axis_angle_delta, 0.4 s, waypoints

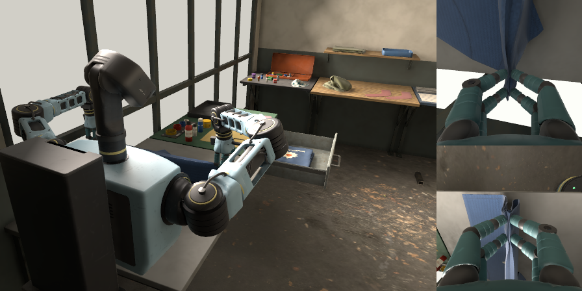R 572 -43 925, 19 1 -98, -98 -9 -19, 2, tips 18 -10 129, 19 8 128, -19 9 129, -19 -10 129. L 518 551 923, 18 1 -98, -98 -9 -18, 2, tips 18 9 129, 19 -9 129, -19 -9 129, -19 8 129. Base. Camera -461 -528 1512, 82 41 -40, 46 -89 3

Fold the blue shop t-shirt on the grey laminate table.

right position: 2.3 0.2 2.9; rotation: 0.13 -0.99 0.01 2.3; gripper: 0.0; thumb: 0.0 2.4 -1.4; index: 0.0 -3.3 -2.5; middle: 0.0 -3.4 -2.6; ring: 0.0 3.5 -2.6
left position: 2.5 0.3 2.9; rotation: -0.06 1.00 -0.01 0.7; gripper: 0.0; thumb: 0.0 -2.4 -1.5; index: 0.0 3.5 -2.6; middle: 0.0 3.6 -2.7; ring: 0.0 -3.5 -2.6
base: 0.0 0.0 0.0
